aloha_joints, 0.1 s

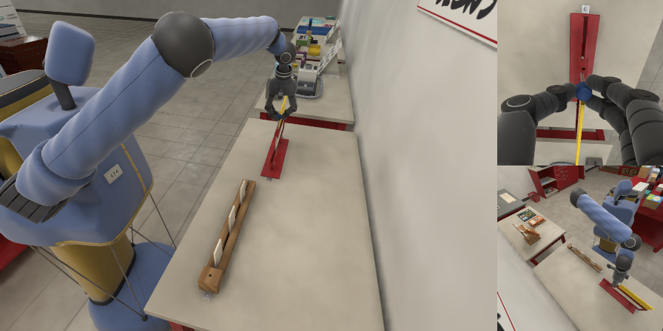R joints 132 -7 -109 78 -62 45 11, 711 328 1113, 2 17 -99, -99 14 0, 10, tips 0 -15 176, 15 16 178, -15 17 177. Torso joints 514. Camera 681 -655 1611, -8 78 -62, 99 12 2
[2.310, -0.122, -1.894, 1.361, -1.086, 0.779, 0.198, 0.06, 0.000, -0.015, 0.176, 0.015, 0.016, 0.178, -0.015, 0.017, 0.177, 0.514]

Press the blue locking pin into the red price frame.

[2.308, -0.128, -1.899, 1.354, -1.091, 0.788, 0.196, 0.00, 0.000, 0.009, 0.164, 0.015, -0.004, 0.169, -0.015, -0.002, 0.168, 0.514]
